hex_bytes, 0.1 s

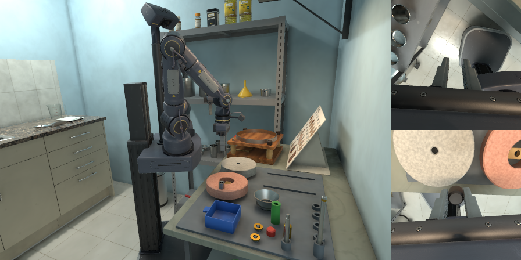R 115 355 1017, 0 100 -1, -30 -1 -96, 25. L 93 292 1577, 0 100 0, 6 0 -100, 22. Base. Camera 503, -1 25 97, 100 5 0

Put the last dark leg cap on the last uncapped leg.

82F6D77D67FC80C78BFFF800800800800800800CDD800800800
